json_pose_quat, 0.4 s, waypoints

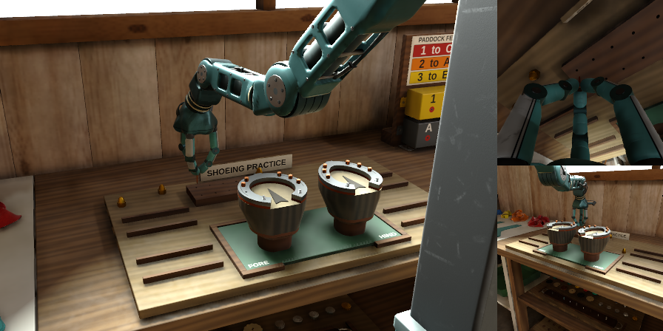R 633 126 963, 1 0 -100, -92 -40 -1, 3, tips 0 -11 151, 8 5 152, -8 5 152. Base. Camera -417 442 1417, 85 -36 -38, -39 -92 0
{"arm": {"position": [0.633, 0.126, 0.963], "rotation": [0.003, -0.835, 0.550, -0.002], "gripper": 0.003, "thumb": [0.000, -0.011, 0.151], "index": [0.008, 0.005, 0.152], "middle": [-0.008, 0.005, 0.152]}, "base": [0.000, 0.000, 0.000]}

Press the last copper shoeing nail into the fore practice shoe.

{"arm": {"position": [0.483, 0.119, 1.034], "rotation": [0.001, -0.881, 0.473, -0.002], "gripper": 0.000, "thumb": [0.000, 0.001, 0.145], "index": [-0.007, -0.004, 0.142], "middle": [0.007, -0.004, 0.142]}}
